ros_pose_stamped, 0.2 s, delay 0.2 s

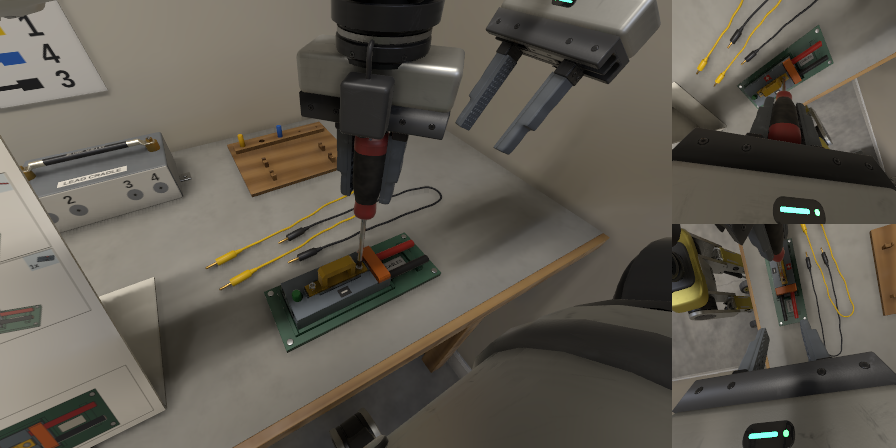R 269 -319 222, 3 47 -88, 100 -6 0, 44. L 286 -180 190, 0 0 -100, -76 -65 0, 29. Base. Head -30 47. Camera 109 -40 374, 59 -34 -73, -50 -86 0
right_pose: {position: {x: 0.2691, y: -0.3189, z: 0.2215}, orientation: {x: -0.706, y: -0.665, z: -0.177, w: 0.166}}
right_gripper: {position: 0.0444}
left_pose: {position: {x: 0.2862, y: -0.1802, z: 0.1904}, orientation: {x: -0.909, y: 0.417, z: 0.000, w: 0.000}}
left_gripper: {position: 0.0289}
base: {forward: 0.0000, left: 0.0000, turn_left: 0.000}
head: {pan: -0.528, tilt: 0.822}

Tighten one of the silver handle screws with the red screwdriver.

right_pose: {position: {x: 0.2691, y: -0.3189, z: 0.2217}, orientation: {x: -0.706, y: -0.665, z: -0.177, w: 0.165}}
left_pose: {position: {x: 0.2853, y: -0.1813, z: 0.1932}, orientation: {x: -0.998, y: 0.065, z: 0.000, w: 0.001}}
left_gripper: {position: 0.0000}
base: {forward: -0.0001, left: 0.0000, turn_left: 0.000}
head: {pan: -0.528, tilt: 0.821}
